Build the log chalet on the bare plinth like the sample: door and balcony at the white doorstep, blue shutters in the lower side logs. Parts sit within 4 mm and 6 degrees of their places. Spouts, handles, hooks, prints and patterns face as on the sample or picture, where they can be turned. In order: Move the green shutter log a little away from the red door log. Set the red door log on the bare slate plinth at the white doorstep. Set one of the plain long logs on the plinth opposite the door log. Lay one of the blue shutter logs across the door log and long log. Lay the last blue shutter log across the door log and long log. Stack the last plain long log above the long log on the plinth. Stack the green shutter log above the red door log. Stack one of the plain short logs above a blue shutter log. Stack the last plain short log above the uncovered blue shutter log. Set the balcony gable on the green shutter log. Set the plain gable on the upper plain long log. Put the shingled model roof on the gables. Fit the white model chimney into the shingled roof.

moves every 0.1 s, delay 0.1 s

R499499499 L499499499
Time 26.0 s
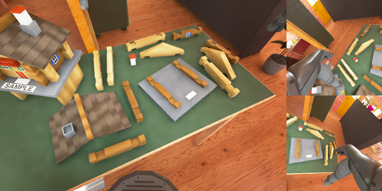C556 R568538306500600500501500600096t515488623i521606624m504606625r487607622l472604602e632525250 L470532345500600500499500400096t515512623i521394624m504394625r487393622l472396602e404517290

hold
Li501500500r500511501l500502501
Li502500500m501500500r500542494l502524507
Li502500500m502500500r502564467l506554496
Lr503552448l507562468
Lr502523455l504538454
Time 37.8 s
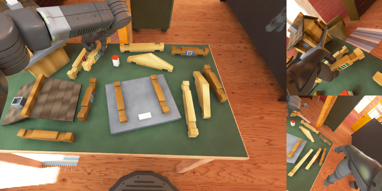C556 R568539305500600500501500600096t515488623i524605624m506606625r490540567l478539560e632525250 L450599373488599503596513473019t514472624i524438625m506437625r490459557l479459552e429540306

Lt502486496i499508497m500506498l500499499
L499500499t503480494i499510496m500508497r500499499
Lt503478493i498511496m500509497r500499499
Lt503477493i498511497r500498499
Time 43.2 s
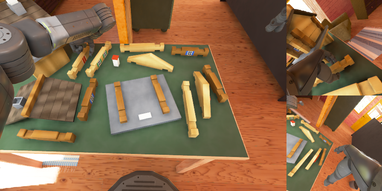C556 R568539305500600500501500600096t515488623i524605624m506606625r490540567l478539560e632525250 L432607381483599503597517482036t515479625i524428625m506428626r490460566l479461559e429547306

hold
hold
Lt500494500i500505500m500506500
Li500510500
Lt500494500i500505500m500506500
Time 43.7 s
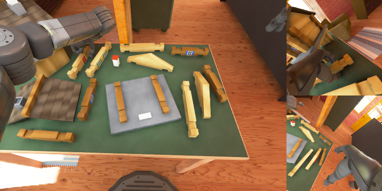C556 R568539305500600500501500600096t515488623i524605624m506606625r490540567l478539560e632525250 L432607381483598503597517482031t515476625i524430625m506431626r490460566l479461559e429547306

Lt500495500i500505500m500506500
Lt500495500i500503500
Lt501486496i499508498m500507497r500500498l500500499
Lt503471488i498514495m499513493r500500497l501500497
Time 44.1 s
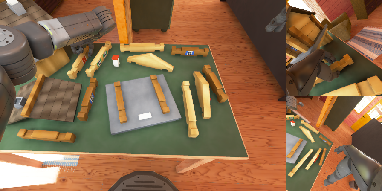C556 R568539305500600500501500600096t515488623i524605624m506606625r490540567l478539560e632525250 L432607381483598503597517482021t515472625i524436626m506436626r490460566l479461559e429547306

Lt503469487i498515495m499514493
L500497499t502475490i498512496m499511495r500500497
L501493498t502478491i498511496m500510495r500500497l501500497
L503485499t502480493i498510497m500509496
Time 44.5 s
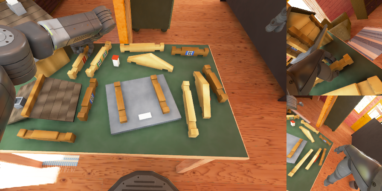C556 R568539305500600500501500600096t515488623i524605624m506606625r490540567l478539560e632525250 L432607381483598503597517482017t515470624i524437625m506437625r490460563l479461557e429547306

L506475499t502482494i499509497m500508497r500500497
L511464500r500500497l500500498e509481501
L514456499l500500498e513476502
L520458493500502500500t502482494i498508497r500499497l500499498
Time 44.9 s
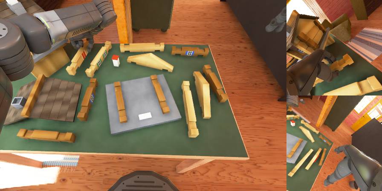C556 R568538305500600500501500600096t515488623i524605624m506606625r490540567l478539560e632525250 L436596381483599503597517482018t515470624i524437625m507437625r490460559l479461554e431540306

L527472481500506500500
L532487470500511500500
L534496463500514500500t502480493i499510497m499509496r499499499l500499499e484488495
L535500461499515499500t502478493i499511497m499510496e489482494
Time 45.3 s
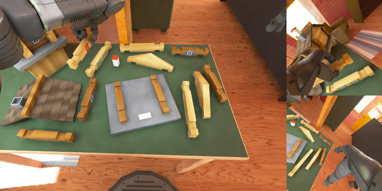C556 R568539305500600500501500600096t515488623i524605624m506606625r490540567l478539560e632525250 L447587373483598506595518473018t515470624i523437625m507437625r490459557l479460552e426533304

L535501461499516499500t502476491i498513496m499512495r500499499e494479494
L533502463499516499500r500498499l500499499e499477494
L533502464499517499500t502477492i498512496m500511495e500482495
L532501464499517499500e501489497
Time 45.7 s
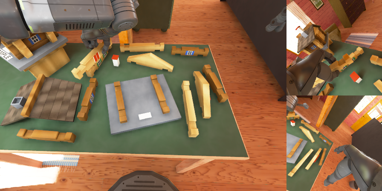C556 R568538305500600500501500600096t515488623i524605624m506606625r490540567l478539560e632524250 L461588359485599509586517452018t515470624i523437625m506437625r490458556l478458551e425524302

L531501465499518499500e501493498
L531501465499518499500t502478493i499511497m499510496
L531501466499517499500
L531501466499517499500t501480493i499510497m499509496
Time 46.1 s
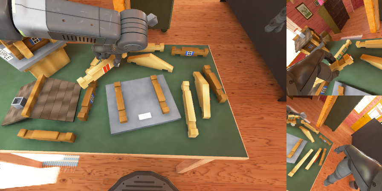C556 R568539306500600500501500600096t515488623i524605624m506606625r490540567l478539560e632525250 L473589347488599511574516435018t515470624i524437625m507437625r490457556l478458550e425523301

L532500466499518499500t501481494m500509497
L532501465499518499500t501482494i498509497m500508497e512494501
L532501465499517499500t501483495
L533501464499516500500t502484495i499508498m499508497
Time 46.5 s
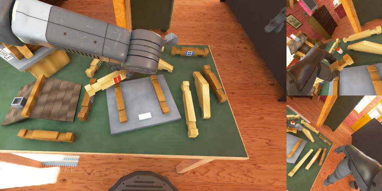C556 R568539306500600500501500600096t515488623i524605624m506606625r490540567l478539560e632525250 L488589332493599513554515417018t515470624i524437625m507437625r490457556l478458550e431521302

L534502463499516500500m499507497
L535505462499516500500t502485495
L534508463499515500500t501485496e531503503
L530511468499512499500e530503502
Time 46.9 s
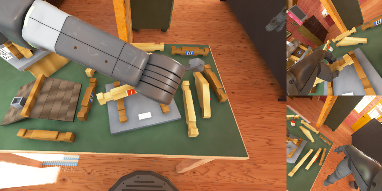C556 R568538306500600500501500600096t515488623i524605624m506606625r490540567l478539560e632524250 L502591318495599513534514407018t515470624i524437625m506437625r490457556l478458550e442521303

L521513478499508499500
L511513488
L503507496
L499503499
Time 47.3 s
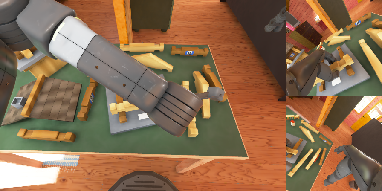C556 R568539306500600500501500600096t515488623i524605624m506606625r490540567l478539560e631524250 L510596310497599512525513404018t515471624i524438625m506437625r490457556l478458550e448523304

L499500499t502485496i498507498m500506498
Lt502486496
Li499506498
hold
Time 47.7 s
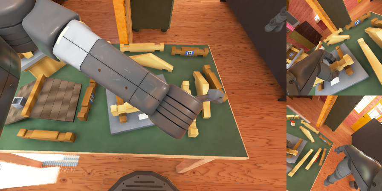C556 R568539306500600500501500600096t515488623i524605624m506606625r490540567l478539560e631524250 L510597310497599512525513404019t515471624i523437625m506437625r490457556l478458550e449524304

hold
L497501499500499501500
L497504499500499502500
L497507499
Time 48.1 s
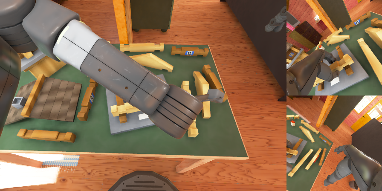C556 R568539306500600500501500600096t515488623i524605624m506606625r490540567l478539560e631524250 L510597310496599512526513404019t515471624i524437625m507437625r490457556l478458550e449524304

L499510500
L499511499
L499511499
L499508499
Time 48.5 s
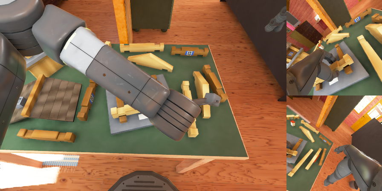C556 R568539306500600500501500600096t515488623i524605624m506606625r490540567l478539560e631524250 L509602310495599512526513404019t515471624i524437625m507437625r490457556l478458550e450527305

L499505499
hold
hold
Lt502485496i499508498
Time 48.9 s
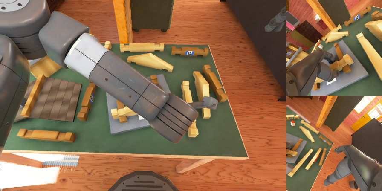C556 R568539306500600500501500600096t515488623i524605624m506606625r490540567l478539560e631524250 L509604310495599512526513404020t515471624i524437626m507436626r490457556l478458550e450528305

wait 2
Lt501492498i499504499m500503499
Lt500501500i499500500m500501500
L499498499i500499500m500499500
L499497499t500502500i500498500m500498500
L500494499t500502500i500498500m500498500
L500489499t500503500i500497500m500497500
L500480499t500508500i500492500m500492500r500501504l500501503
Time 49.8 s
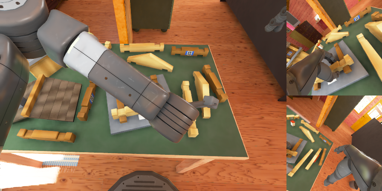C556 R568539306500600500501500600096t515488623i524605624m506606625r490540567l478539560e631524250 L509602310495599512525513404024t515473624i524434626m507434626r490457556l478458550e450528305

L499473502t500511500i500488500m500488500e495483495
L497471518500501500500r500502507l501502506e484480495
L494474536499502499500l500501503
L492483551498503499500r500499503
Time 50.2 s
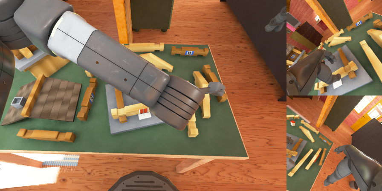C556 R568538306500600500501500600096t515488623i524605624m506606625r490540567l478539560e631524250 L509592314495599512525513404046t515484624i524423626m507423626r490459562l478460555e447521304

L491491557498504499500r500500502l500500502
L491499558497505499500r500500502e479506500
L491501558498505499500r500501503
L491502558498505499500r500501501l500500502
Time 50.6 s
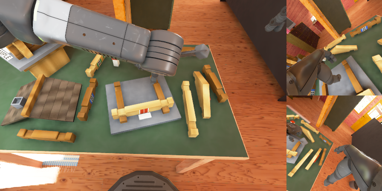C556 R568539306500600500501500600096t515488623i524605624m506606625r490540567l478539560e632525250 L506590337497600508519508402048t515485624i524422626m507422626r490459565l478460558e436523303

L491505558498505499500r500501501
L490504560498505499500e498514504
L491503559498505499500l501501501e503514504
L492503558498505499500e510516505
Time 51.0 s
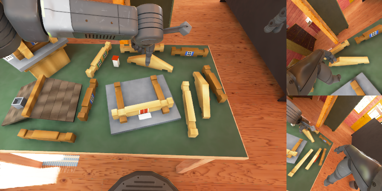C556 R568539305500600500501500600096t515488623i524605624m506606625r490540567l478539560e632524250 L502591363498600504512504401048t515485624i524422626m507422626r490460566l478460559e434528304

L492504557498505499500e516520506
L492509556498504499500e523523506
L493513553499504499500e530526506
L495516540e528524504
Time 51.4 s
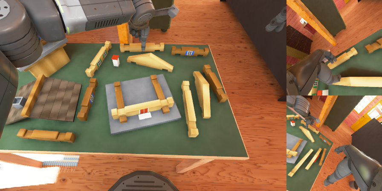C556 R568538305500600500501500600096t515488623i524605624m506606625r490540567l478539560e632524250 L498595386500600500506500400048t515485624i524422626m507422626r490460566l479461560e442537307

L497516523e520519502
L499511508500501500500
hold
L500500499
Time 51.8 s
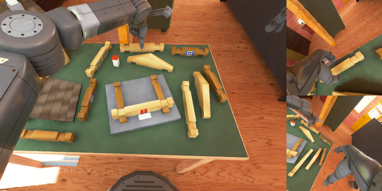C556 R568539305500600500501500600096t515488623i524605624m506606625r490540567l478539560e632525250 L497599392500600500504500400048t515485624i524422626m507422626r490460566l479461560e447542307

hold
L499500499
hold
L499500499t500497500i500503500m500504500
L499506498t500495500i500506500m500506500
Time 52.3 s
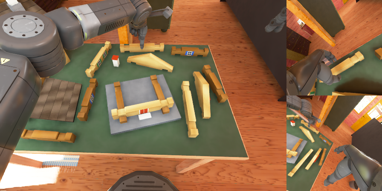C556 R568539305500600500501500600096t515488623i524605624m506606625r490540567l478539560e632525250 L498600392500600500504500400048t515485624i524422626m507422626r490460566l479461560e447542307

L499514498501500499500t500495500
L499518498t500495500i500504500m500504500
L499517499t500496499i499503499m500503499
L499510499t501489498i499506499m499506498r500499498l500500498
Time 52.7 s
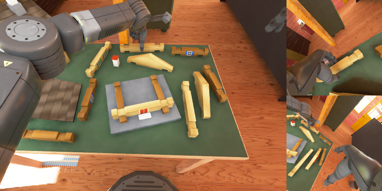C556 R568539305500600500501500600096t515488623i524605624m506606625r490540567l478539560e632525250 L498605392500600501504501400036t515479624i524428626m507428626r490460566l479461560e446546308

L499504499t500499500i500501500m500501500r500499500l500499500
Li500498501m500498501l500499500
Lm500497501r500500501l500500501
hold
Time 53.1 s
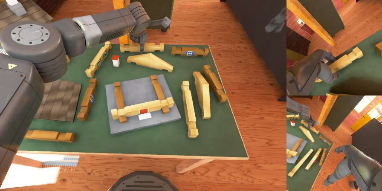C556 R568539305500600500501500600096t515488623i524605624m506606625r490540567l478539560e632525250 L497608392500600501504501400032t515476624i523429626m506430626r490459566l479460559e446546308

Lt500495500i500506500m500506500
Lm500506500
Li500507500m500506500
Lt500496500i500505499m500505499
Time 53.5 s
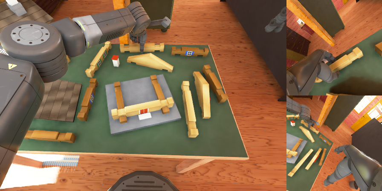C556 R568539305500600500501500600096t515488623i524605624m506606625r490540567l478539560e632525250 L497608392500600501504501400023t515472624i523435626m506434626r490460566l479461560e446546308

Lt500496500
Lt500494499i500505499m500503499
Lt502480493i499510497m499509496r500500497l500500498
Lt503470487i498516494m499514493l501500497
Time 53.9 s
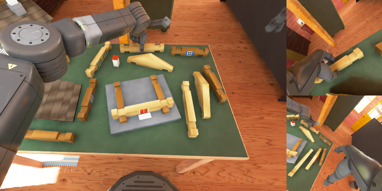C556 R568539305500600500501500600096t515488623i524605624m506606625r490540567l478539560e632525250 L497608392500600501504501400019t515471624i524437626m506437625r490460566l479461559e447546308

L499497499t503474490i498513495m499512494r500500497
L499493499t502476491i498514495m500513495r500500497l501499497
L499485498t502477492i498513496m500512496r500500497
L499475497t502478492m500511496r500500497l500500498
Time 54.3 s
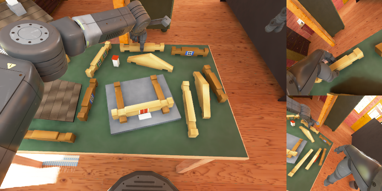C556 R568539305500600500501500600096t515488623i524605624m506606625r490540567l478539560e632525250 L498606392500600501504501400017t515470624i524438625m506437625r490460562l479460556e446546308

L499466491500499500500t502480494i498511497m499510496r500500497l500500498e494478499
L498459482500498500500t502483495i498510497m499509497l500500498
L496460469500496500500t501485496i498509497m499508497r500499497l500499498
L495469458499495500500t501487497i498508498m500507498l500499498
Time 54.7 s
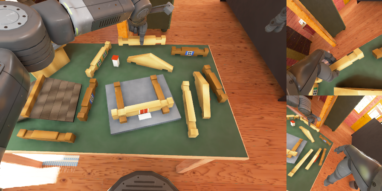C556 R568539305500600500501500600096t515488623i524605624m506606625r490540567l478539560e632525250 L497591386500600501507501400018t515471624i524438626m506437625r490460558l479460553e440535306

L495480451499495500500t501488497i499506498m500505498e472475492
L495488447499495500500t501489497r499499499l500499499e475479492
L495495445499495500500t501490497i499505498m499504498l500499499e478483492
L495498444500494500500t501492498i499504499r499499499e481485492
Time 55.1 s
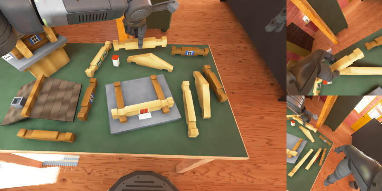C556 R568539305500600500501500600096t515488623i524605624m506606625r490540567l478539560e632525250 L496585368501600501513501401019t515471624i524438625m507437625r490459557l478459552e431527304

L495501444500494500500t502490498i499505499r500499499
L495503445499494500500t502486496i499507498m500506498
L495508447499495500500t502484496i499508498
L495517450499496500500t501485496r500499500e496498498
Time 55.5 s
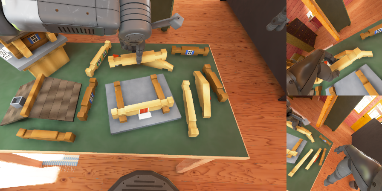C557 R568538305500600500501500600096t515488623i524605624m506606625r490540567l478539560e632524250 L494586344501600501522501402018t516471624i524437626m506437625r490458556l478458551e423522300

L496522460499497500500t501487496e502503501
L498522475499498500500i499507498
L499519488t501489497m500505498
L499510496t501490497i499506498
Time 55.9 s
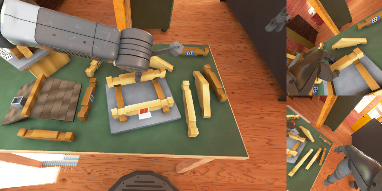C556 R568538306500600500501500600096t515488623i524605624m506606625r490540567l478539560e632524250 L494595333501600501525501403018t516471624i524437626m506437625r490457556l478458551e424524301

L499504498
hold
Lt501488497i499506498
Lt501485496i499507498m499506498
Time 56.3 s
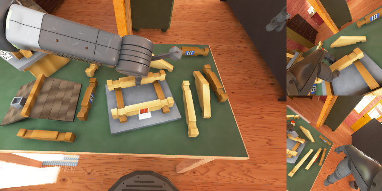C556 R568538305500600500501500600096t515488623i524605624m506606625r490540567l478539560e632524250 L494596333501600500525500403019t516471624i524438626m507437625r490457556l478458551e424525302

Li499508498
Lt501485496
L498501500501500500500
L498503501502500500500
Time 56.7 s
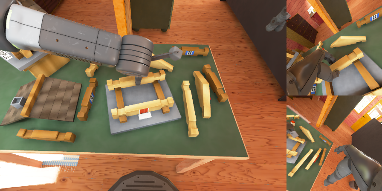C556 R568538305500600500501500600096t515488623i524605624m506606625r490540567l478539560e632524250 L494597333500600501525501403018t515471624i524437626m506437626r490457556l478458551e424525302

L498507501t501487497i499507498
L499510500t501488497
L499512499t501489497m500505498
L499511499i499506498
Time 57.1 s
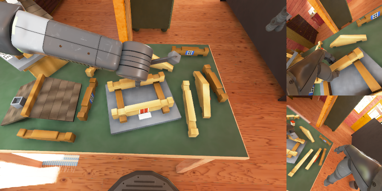C556 R568538305500600500501500600096t515488623i524605624m506606625r490540567l478539560e632524250 L493601333500600502525502403018t515471624i524437626m506437625r490457556l478458551e424528302

L499508499t501490497m500504498
L499504499
L499501499
Lt501487496i499507498m500505498
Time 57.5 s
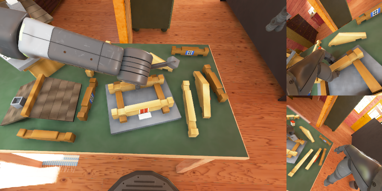C556 R568538305500600500501500600096t515488623i524605624m506606625r490540567l478539560e632524250 L493603333500600502525502403019t515471624i524438626m506437625r490457556l478458551e424529303

Lt501484496i499508498m500506498
Lt501483495m500507497
Li499509497
Lt501492498i499505499m500504499
Lt500501500i499500500m499500500
L499498499t500501500i500499500m500499500
L499498499t500502500i500498500m500498500
L499495499t500502500i500498500m500498500
L499492499t500502500i500497500m500497500
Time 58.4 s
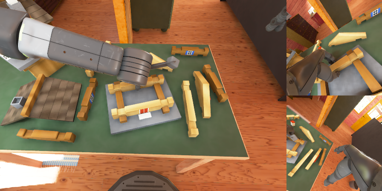C556 R568538305500600500501500600096t515488623i524605624m506606625r490540567l478539560e632524250 L493603333500600502525502403023t515473624i524436626m506435626r490457556l478458551e424529303

L499485499t500508500i500491500m500491500r500502503l501502502
L498477498t500512500i500487499m500487500r500503504l501503503e496485495
L493474497500505500500t500509500r500502507l501502506e488482491
L488476496500512500500l500501505
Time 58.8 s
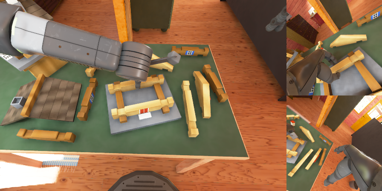C556 R568539306500600500501500600096t515488623i524605624m506606625r490540567l478539560e632524250 L493597333500600502524502403042t515482624i524425626m506425626r490459559l479461553e422524301

L483483494500518500500i500498500r500500504
L481489494500520500500r500500502l500500502
L481493494500520500500r500500502l500500502
L482495494500520500500r500500502
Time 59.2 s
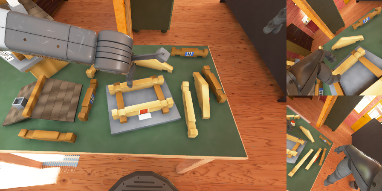C556 R568539306500600500501500600096t515488623i524605624m506606625r490540567l478539560e632525250 L487591332501600502500502400048t515485624i524421625m506421626r490460564l478461558e408524295

L482497494500520500500
L483498494499520500500
L483499494499521500500
L484499494500521500500e473504480
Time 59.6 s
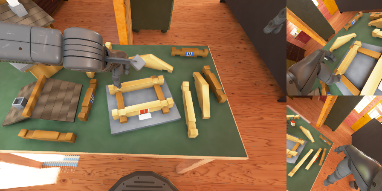C556 R568539306500600500501500600096t515488623i524605624m506606625r490540567l478539560e632525250 L480591329501600501473501404048t515485624i524421625m506421626r490460566l478461559e395526287

L484500495500520500500
L485500495500520500500
L485500495500520500500
L485500495500520500500
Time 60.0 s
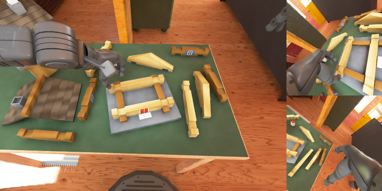C556 R568538306500600500501500600096t515488623i524605624m506606625r490540567l478539560e632525250 L474590327501600501447501415048t515485624i524421625m506421626r490460566l478461559e386528278

L484501495500520500500
L484501495500520500500
L485502495500520500500
L485501495500521501500
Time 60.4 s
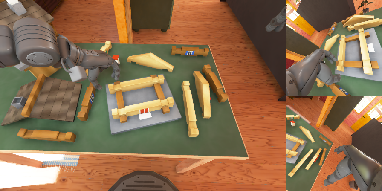C556 R568538306500600500501500600096t515488623i524605624m506606625r490540567l478539560e632525250 L468591325501600500426501433048t515485624i524421625m506421626r490460566l478461559e380531272

L485501495500521501500e491506490
L485502494500521500500
L484503494500520500500
L484503494500520500500
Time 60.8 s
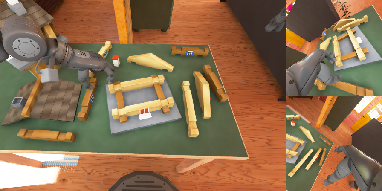C556 R568539306500600500501500600096t515488623i524605624m506606625r490540567l478539560e632525250 L462592323501600500410501457048t515485624i524421625m506421626r490460566l478461559e377535269

L483503495501520500500
L483504494501521500500
L482506494500521501500
L482509493500520501500
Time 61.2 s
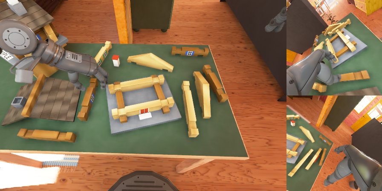C556 R568539306500600500501500600096t515488623i524605624m506606625r490540567l478539560e632525250 L456594321501600500401501483048t515485624i524421625m506421626r490460566l478461559e375539267

L484511494500517500500
L488512496500512500500e499503499
L493510498500507500500
hold
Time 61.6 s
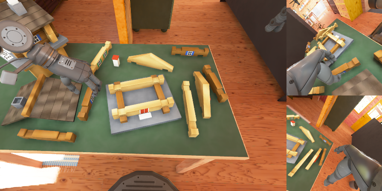C556 R568539306500600500501500600096t515488623i524605624m506606625r490540567l478539560e632525250 L450599320501600500400501504048t515485624i524421625m506421626r490460566l478461559e375541267

hold
L500499499
hold
L500500499t500497500i500503500m500503500
L501506499501500501500t500495500i500505500m500505500
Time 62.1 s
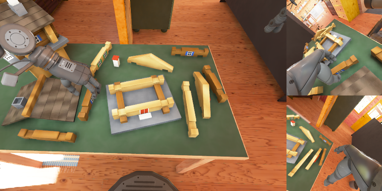C556 R568539306500600500501500600096t515488623i524605624m506606625r490540567l478539560e632525250 L450600320500600500400500505047t515484624i524422625m506422626r490460566l478461559e375542267

L501514499m500505500
L501518498t500496500i500505500m500505500
L500517499t500496499i500502499m500503499
L500511499t501484497i499507499m500508498r500500498l501500498
